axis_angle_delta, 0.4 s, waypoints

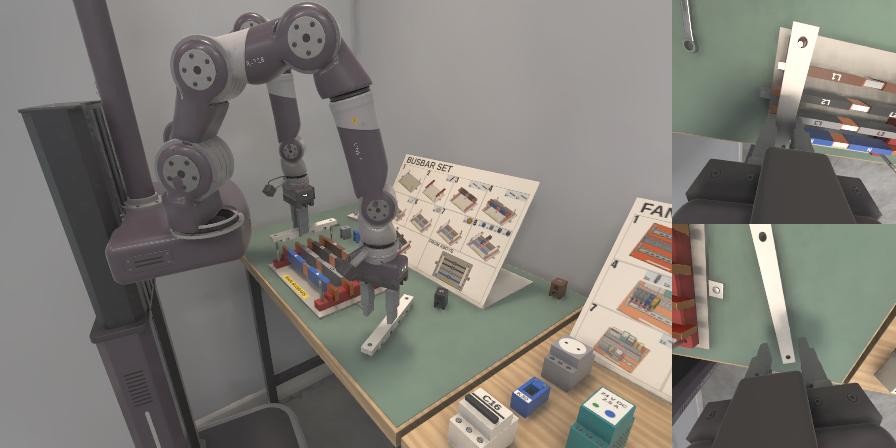R 339 -331 931, 1 0 -100, 57 -82 0, 40. L 304 72 966, 0 0 -100, 17 -99 0, 23. Base. Camera 60 -855 1361, 33 87 -38, 93 -37 -6

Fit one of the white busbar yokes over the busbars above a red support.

right position: 0.0 0.0 0.0; rotation: 0.35 -0.06 0.93 0.3
left position: 0.1 0.0 -1.5; rotation: -0.01 -0.06 1.00 0.3; gripper: 0.0
base: 0.0 0.0 0.0
